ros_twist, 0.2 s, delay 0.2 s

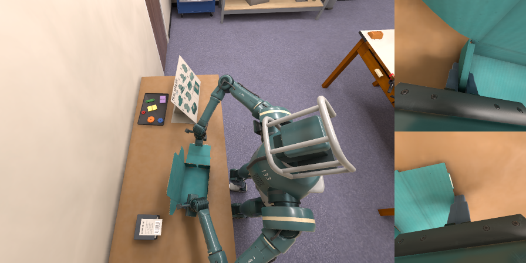R 406 -249 19, 0 -3 -100, -6 -100 3, 0. L 464 161 28, 43 -2 -90, -5 -100 0, 9. Base. Camera 359 248 1135, 6 -46 -88, -100 -7 -3

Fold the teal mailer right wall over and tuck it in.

right_twist: {linear: {x: 0.002, y: 0.025, z: 0.059}, angular: {x: 0.13, y: 0.00, z: 0.00}}
right_gripper: {position: 0.001}
left_twist: {linear: {x: 0.000, y: 0.000, z: 0.000}, angular: {x: 0.00, y: 0.00, z: 0.00}}
left_gripper: {position: 0.000}
cmd_vel: {linear: {x: 0.000, y: 0.000}, angular: {z: 0.00}}
